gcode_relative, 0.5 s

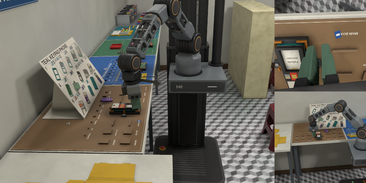R 523 -225 60, 0 8 -100, 98 19 1, 9. Base. Camera 1521 -44 580, -90 -16 -41, -14 99 -6

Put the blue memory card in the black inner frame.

G91 G1 X24.0 Y21.5 Z-26.9 A-3.9 B-0.1 C5.3 S0.3
